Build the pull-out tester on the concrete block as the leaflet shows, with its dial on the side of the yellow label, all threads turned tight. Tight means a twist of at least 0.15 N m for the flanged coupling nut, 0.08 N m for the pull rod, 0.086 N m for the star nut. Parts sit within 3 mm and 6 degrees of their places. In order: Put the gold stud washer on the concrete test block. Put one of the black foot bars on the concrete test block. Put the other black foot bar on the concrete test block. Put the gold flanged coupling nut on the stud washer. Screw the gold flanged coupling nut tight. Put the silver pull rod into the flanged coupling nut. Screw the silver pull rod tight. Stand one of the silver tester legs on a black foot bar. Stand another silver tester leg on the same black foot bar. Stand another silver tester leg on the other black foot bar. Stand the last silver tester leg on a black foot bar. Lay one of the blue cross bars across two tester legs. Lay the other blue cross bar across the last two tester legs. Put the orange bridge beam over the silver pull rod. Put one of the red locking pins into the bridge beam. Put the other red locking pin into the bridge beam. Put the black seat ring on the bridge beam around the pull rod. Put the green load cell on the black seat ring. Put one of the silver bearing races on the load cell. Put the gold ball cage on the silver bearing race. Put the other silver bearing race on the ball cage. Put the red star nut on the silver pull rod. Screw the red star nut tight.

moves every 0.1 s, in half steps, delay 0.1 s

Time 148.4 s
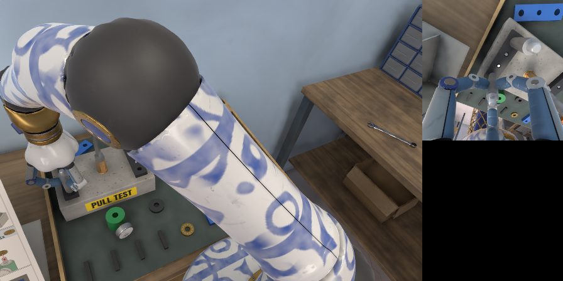C546 R437637339500600500587500549013t500486632i513507632m487507632e491533294

R500510500
hold
R500498500
hold
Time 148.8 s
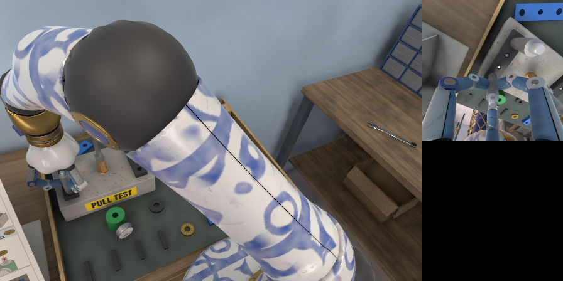C546 R437638339500600500587500549013t500486632i513507632m487507631e491534294

hold
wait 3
Rt500502499i496498498m504498498
R501498498t500500499i499500500m501500500
Rt500499500i501500500m499500500
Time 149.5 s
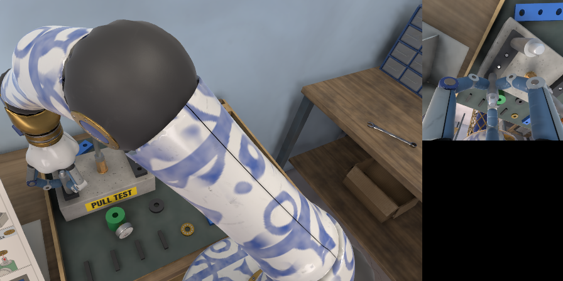C546 R437638339500600500587500549014t500485632i513507632m487507632e491534294

R500498500t500498500i501501500m499501500
R500496500t500498500i502501499m498501499
R500496500t500497499i502501499m498501499
R500494500t500495500i505503500m495503500
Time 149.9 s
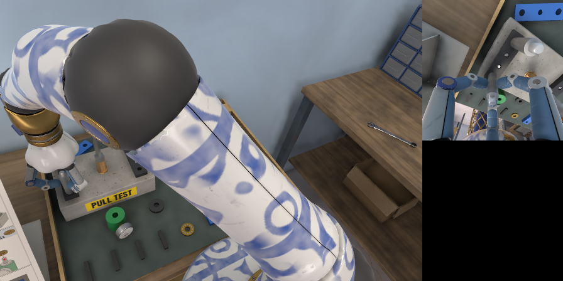C546 R437637339500600500587500549018t500483632i515508632m485508632e491533293

R500488500t500495501
R502470501
R502448501
R503422504
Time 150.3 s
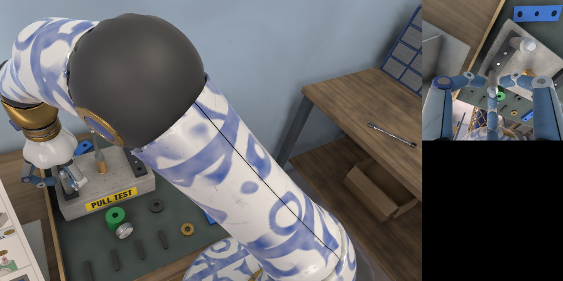C546 R437631339500600500587500549028t500478633i519511632m481511632e493531293

R504402509
R513398521m500501500
R523402536
R537414553499502497500i500501500
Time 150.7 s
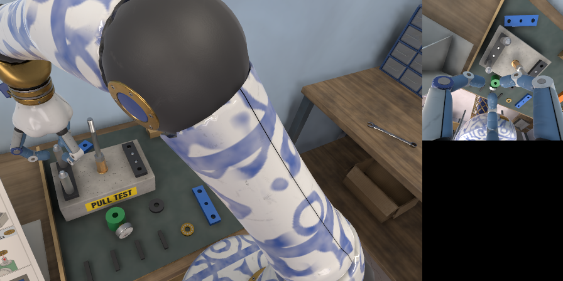C546 R439613342499600501587500550029t500477633i520511632m481511632e499526292

R545424564
R550438574
R556450580
R558464585
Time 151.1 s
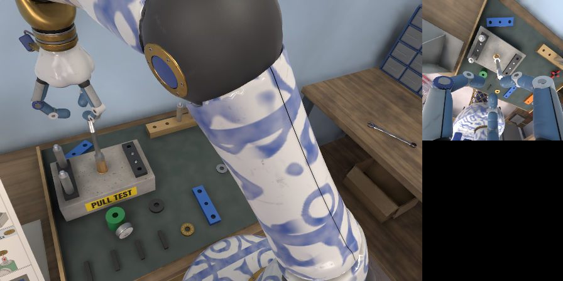C546 R449597356500600500587500549029t500477633i519512632m481512632e504523297

R560474586500500500500
R562486590
R563494588
R562504590
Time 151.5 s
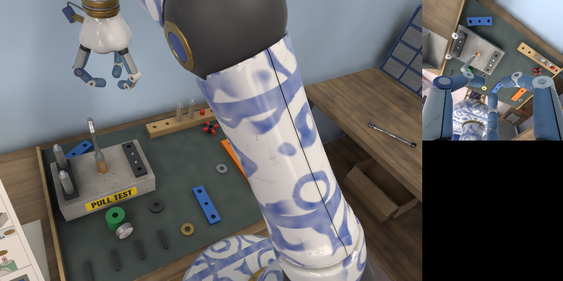C546 R463592377500600500587500549029t500477633i519512632m481512632e507525309

R563512588500502500500
R561522587
R560532586
R557544582
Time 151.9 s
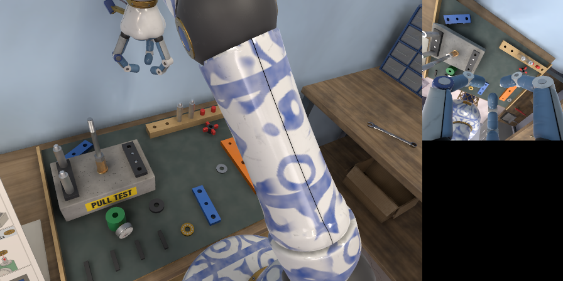C546 R476597396500600500588500548029t500477633i519512632m481512632e508531321

R556554577
R551566569
R545576564
R536586550
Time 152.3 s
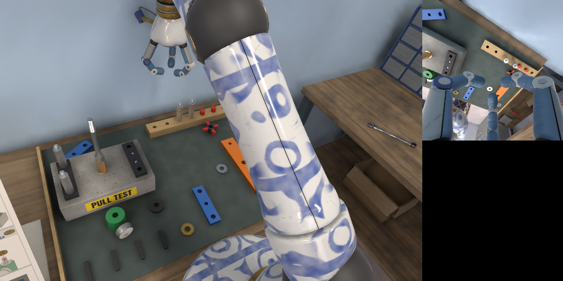C546 R487610411500600499588500548029t500477633i519512632m481512632e510541334

R527590538
R517584523
R510572515
R503552506
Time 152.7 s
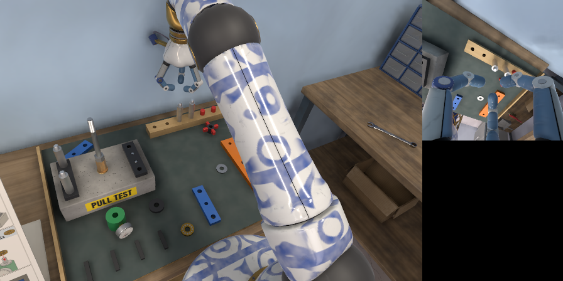C546 R491628417500600500588500548029t500477633i519512632m481512632e510548340

R502534501e489512503
R500520500
hold
hold
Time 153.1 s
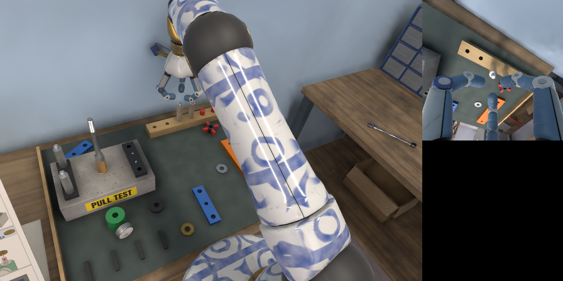C546 R492633418500600500588500548029t500477633i519512632m481512632e509550341

hold
R499526502
R499554502499498502500
R499564502
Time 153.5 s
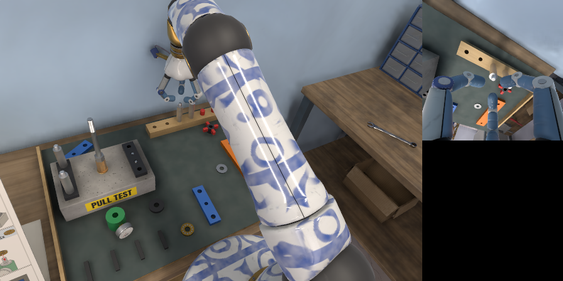C546 R492637418500600501587500549029t500477633i520512632m481512632e508551341

R502560501
R502546501
R500532500
R501516498
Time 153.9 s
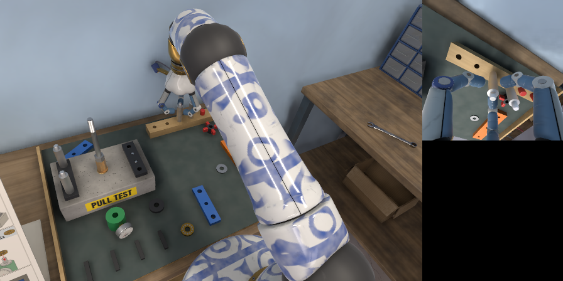C546 R492648418499600500587501549029t500477633i520512632m481512632e507556344

hold
hold
R500498500
Rt500503500i498498500m502499500
Rt500505500i496497500m504498500
